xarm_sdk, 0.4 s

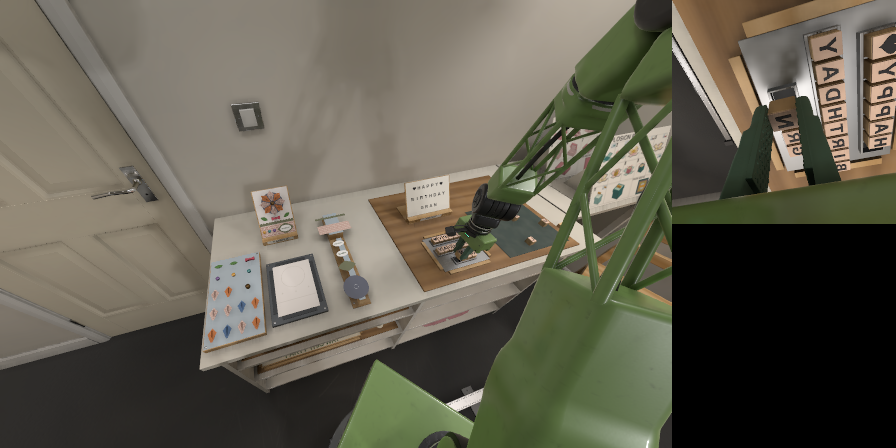R 618 111 50, 0 0 -100, 67 75 0, 23. Base. Camera 8 236 687, 59 36 -73, 52 -85 0
arm.set_servo_cartesian([618.3, 110.6, 50.0, 179.8, 0.0, 138.2])
arm.set_gripper_position(187)
base.move(0.0, 0.0, 0.0)

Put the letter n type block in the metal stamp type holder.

arm.set_servo_cartesian([618.9, 109.9, 35.2, 179.8, 0.0, 138.2])
arm.set_gripper_position(0)
base.move(-0.1, 0.1, 0.0)
